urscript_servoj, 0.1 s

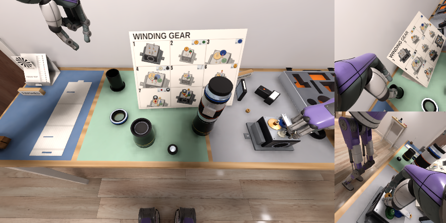R joints 97 91 -95 95 127 -76 -103, 320 -413 118, 0 0 -100, -11 99 0, 7, tips 15 36 124, 24 58 125, 6 58 125, -10 40 62. L joints 124 69 -85 115 90 -68 19, 481 220 323, 0 0 -100, -87 50 0, 11, tips 15 -28 124, 15 -65 126, 6 -44 74, -10 -40 66. Torso joints 468. Base. Head 0 57. Camera 139 0 522, 54 0 -84, 0 -100 0
servoj([1.6963, 1.5949, -1.6548, 1.6662, 2.2086, -1.3249, -1.8006]) # right
rq_move(235) # right
set_thumb([0.015, 0.036, 0.124]) # right
set_index([0.024, 0.058, 0.125]) # right
set_middle([0.006, 0.058, 0.125]) # right
set_ring([-0.010, 0.040, 0.062]) # right
servoj([2.1613, 1.2018, -1.4835, 2.0110, 1.5635, -1.1784, 0.3306]) # left
rq_move(226) # left
set_thumb([0.015, -0.028, 0.124]) # left
set_index([0.015, -0.065, 0.126]) # left
set_middle([0.006, -0.044, 0.074]) # left
set_ring([-0.010, -0.040, 0.066]) # left
set_torso([0.468])
set_base([0.000, 0.000, 0.0000])
set_head([0.0005, 0.9964])

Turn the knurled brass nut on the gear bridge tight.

servoj([1.7371, 1.7479, -1.7144, 1.8135, 2.2077, -1.0315, -1.4452]) # right
rq_move(255) # right
set_thumb([0.017, 0.054, 0.117]) # right
set_index([0.022, 0.048, 0.122]) # right
set_middle([0.006, 0.049, 0.121]) # right
set_ring([-0.010, 0.040, 0.059]) # right
servoj([2.1932, 1.2016, -1.5023, 2.0112, 1.5726, -1.1795, 0.3316]) # left
rq_move(224) # left
set_index([0.015, -0.065, 0.125]) # left
set_ring([-0.010, -0.040, 0.065]) # left
set_torso([0.465])
set_base([0.000, 0.000, 0.0001])
set_head([0.0016, 0.9958])
